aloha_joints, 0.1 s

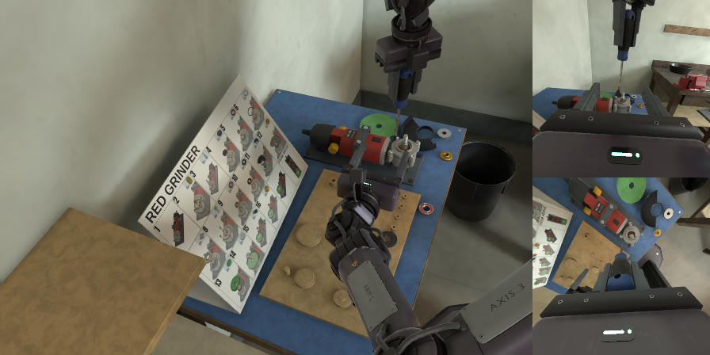R joints 120 41 -118 121 -72 15 34, 409 -159 272, 0 0 -100, -74 -68 0, 33. L joints 48 44 -94 95 4 40 -132, 412 -52 192, 0 -100 1, -100 0 0, 75. Torso joints 848. Base. Camera 269 607 898, 36 -55 -75, -90 -43 -12
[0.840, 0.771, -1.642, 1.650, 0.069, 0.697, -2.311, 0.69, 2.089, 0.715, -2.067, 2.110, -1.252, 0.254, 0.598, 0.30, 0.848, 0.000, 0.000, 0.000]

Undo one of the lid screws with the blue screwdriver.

[0.841, 0.772, -1.641, 1.653, 0.069, 0.696, -2.310, 0.69, 2.074, 0.741, -2.042, 2.136, -1.275, 0.241, 1.057, 0.00, 0.847, 0.000, 0.000, 0.000]
